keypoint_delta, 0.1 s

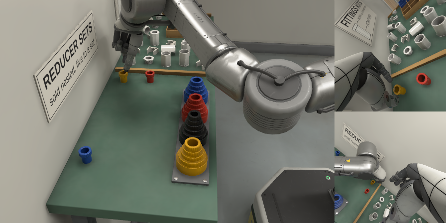R 88 155 785, 0 100 0, -100 0 2, 104, tips 9 -10 133, 25 112 135, 7 113 135, -11 113 131. L -115 404 752, -24 97 -7, 24 -1 -97, 19, tips 15 -26 134, 17 -75 135, 7 -47 80, -11 -43 71. Camera 469, 0 61 79, 100 0 0

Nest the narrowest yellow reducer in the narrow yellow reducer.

R500500500501500499501500499 L492511505496498495494498504t500500500i500500500m500500500r500500501
